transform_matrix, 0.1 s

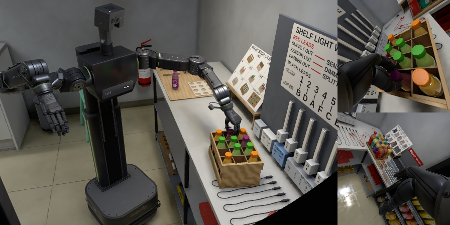R 499 -443 1251, 0 0 -100, 100 -1 0, 81, tips 13 -10 103, 18 89 104, 3 90 105, -11 90 102, -24 88 86. L 669 309 963, 0 0 -100, -100 0 0, 24, tips 12 -18 105, 20 -55 105, 5 -55 105, -9 -36 47, -18 -35 42. Base. Camera 1377 -682 1806, -66 54 -52, 64 77 -1
right matrix: 0.008 1.000 -0.002 0.499 1.000 -0.008 0.003 -0.443 0.003 -0.002 -1.000 1.251; gripper: 0.081; thumb: 0.013 -0.010 0.103; index: 0.018 0.089 0.104; middle: 0.003 0.090 0.105; ring: -0.011 0.090 0.102; little: -0.024 0.088 0.086
left matrix: 0.002 -1.000 -0.001 0.669 -1.000 -0.002 0.001 0.309 -0.001 0.001 -1.000 0.963; gripper: 0.024; thumb: 0.012 -0.018 0.105; index: 0.020 -0.055 0.105; middle: 0.005 -0.055 0.105; ring: -0.009 -0.036 0.047; little: -0.018 -0.035 0.042
base: 0.000 0.000 0.000

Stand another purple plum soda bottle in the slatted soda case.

right matrix: 0.008 1.000 -0.001 0.499 1.000 -0.008 0.002 -0.443 0.002 -0.001 -1.000 1.252
left matrix: 0.002 -1.000 -0.002 0.669 -1.000 -0.002 0.001 0.308 -0.001 0.002 -1.000 0.962; gripper: 0.028; thumb: 0.012 -0.016 0.104; index: 0.020 -0.057 0.105; middle: 0.005 -0.057 0.105; little: -0.018 -0.035 0.043
